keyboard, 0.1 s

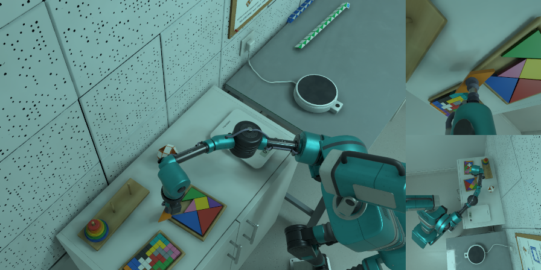R -88 1284 578, -15 99 -5, 90 16 42, 0. Camera 1326, 1 83 56, 100 -1 0

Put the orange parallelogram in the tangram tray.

> d11 f1 w7 e3 l1
